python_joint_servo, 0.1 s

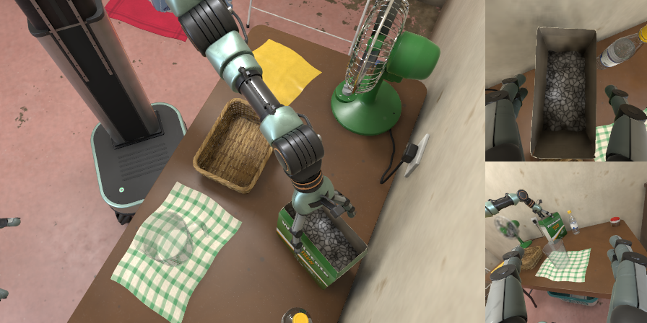R joints 11 21 70 105 -70 13, 567 -191 279, 43 89 -13, 84 -45 -31, 126, tips 0 -75 146, 12 74 147, -12 74 147. L joints 40 19 50 11 -64 97, 704 450 228, 44 14 -88, 31 -95 0, 122, tips 0 70 146, 12 -69 147, -12 -69 147. Torso joints 860. Camera 871 257 1087, -40 8 -91, 31 95 -5
right.servo_j([0.194, 0.364, 1.221, 1.838, -1.227, 0.222])
right.gripper.move(0.126)
right.move_thumb(0.000, -0.075, 0.146)
right.move_index(0.012, 0.074, 0.147)
right.move_middle(-0.012, 0.074, 0.147)
left.servo_j([0.703, 0.332, 0.866, 0.199, -1.109, 1.691])
left.gripper.move(0.122)
left.move_thumb(0.000, 0.070, 0.146)
left.move_index(0.012, -0.069, 0.147)
left.move_middle(-0.012, -0.069, 0.147)
torso.move(0.860)

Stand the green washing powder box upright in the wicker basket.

right.servo_j([0.193, 0.364, 1.222, 1.839, -1.227, 0.221])
left.servo_j([0.717, 0.321, 0.765, 0.196, -1.019, 1.674])
